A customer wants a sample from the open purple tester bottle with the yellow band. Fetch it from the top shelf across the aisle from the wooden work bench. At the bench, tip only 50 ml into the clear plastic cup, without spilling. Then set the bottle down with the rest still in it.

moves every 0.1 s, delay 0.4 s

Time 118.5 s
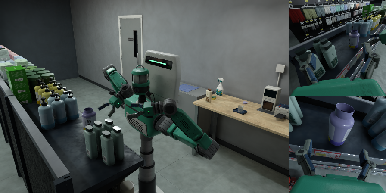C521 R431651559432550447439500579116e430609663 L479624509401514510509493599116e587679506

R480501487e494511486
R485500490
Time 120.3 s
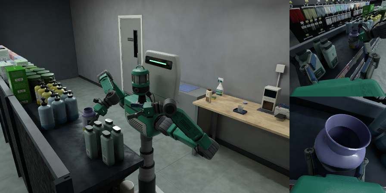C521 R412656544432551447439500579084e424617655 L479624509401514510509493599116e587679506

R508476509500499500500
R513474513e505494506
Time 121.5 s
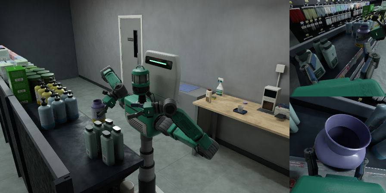C521 R425647555432550446438500579084e428610663 L479624509401513510509493599116e587679506

B481503515
B467505525
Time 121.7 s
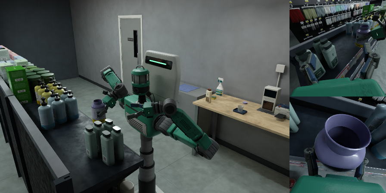C521 R424647555432550446438500578084e428610663 L479624508401514510509493599116e587679506

B455506535
B444507543
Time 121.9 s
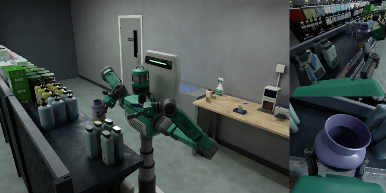C521 R425647555432550446438500578084e429610663 L479624509401514510509493599116e589679507

B437507549
B434507551
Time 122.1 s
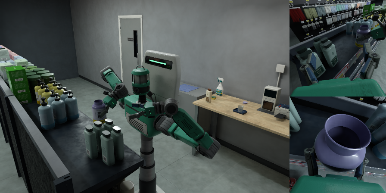C521 R429648554434551445436500577084e434610663 L485624510401514507506492600116e599680512

B436507550
B440506547
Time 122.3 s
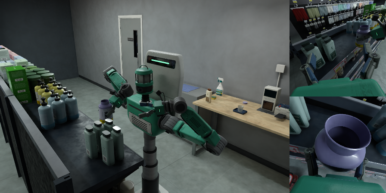C521 R445647556437550441432500573084e443610664 L503624514401514502501493600116e617680523

B447505542
B458505534
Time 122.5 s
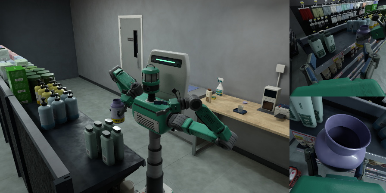C521 R465647558441550437427500568084e454610666 L526624520401513495494492600116e638680539

B471504524
B485502512
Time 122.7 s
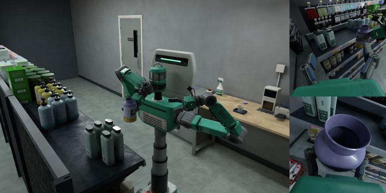C521 R483647562446550433422500563084e463610669 L546624529402513488487493599116e655679554

B496502505
B501503504
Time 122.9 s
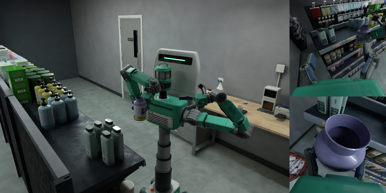C521 R496647566450550430419500558084e470610672 L562624537403513482481493598116e668679566

B502504508
B502506512
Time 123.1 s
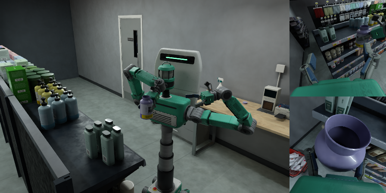C521 R504647569452550428417500556084e473610673 L570623542403513479478493597116e673679571

B502508517
B502511522
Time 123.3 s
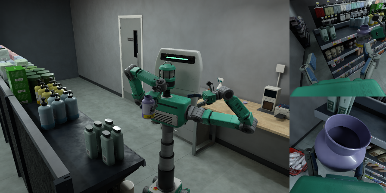C521 R503647568452550428417500555084e473610672 L570624541403514479477493597116e674679572

B502512526
B502514530
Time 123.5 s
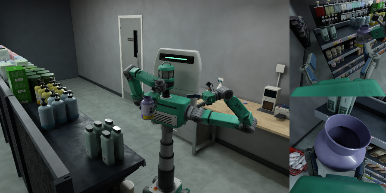C521 R504648566453550427416500554084e474610669 L571624540404514477476492597116e677679573

B502515534
B502518538
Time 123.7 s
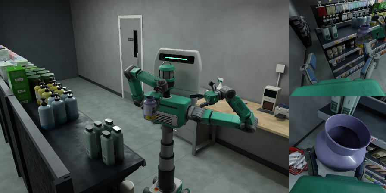C521 R510647564455550426414500552084e477610665 L577624540404514475474493596116e681680576

B502519542
B503521546
